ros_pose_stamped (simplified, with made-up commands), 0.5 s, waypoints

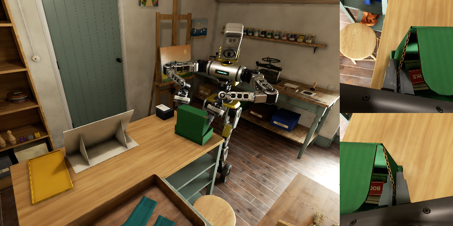R 515 -124 167, 51 14 -85, 28 -96 1, 3. L 510 114 168, 51 -13 -85, -25 -97 0, 2. Base. Camera 1560 549 845, -71 -51 -48, -60 80 4
right_pose: {position: {x: 0.5147, y: -0.1235, z: 0.1672}, orientation: {x: -0.952, y: -0.137, z: -0.272, w: 0.036}}
right_gripper: {position: 0.0025}
left_pose: {position: {x: 0.5096, y: 0.1138, z: 0.1682}, orientation: {x: 0.954, y: -0.119, z: 0.271, w: 0.034}}
left_gripper: {position: 0.0024}
base: {forward: 0.0000, left: 0.0000, turn_left: 0.000}

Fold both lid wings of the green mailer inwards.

right_pose: {position: {x: 0.4908, y: -0.1073, z: 0.1521}, orientation: {x: -0.916, y: 0.036, z: -0.399, w: -0.005}}
right_gripper: {position: 0.0042}
left_pose: {position: {x: 0.4869, y: 0.0977, z: 0.1520}, orientation: {x: 0.916, y: 0.053, z: 0.398, w: -0.012}}
left_gripper: {position: 0.0042}
base: {forward: 0.0001, left: 0.0000, turn_left: 0.000}
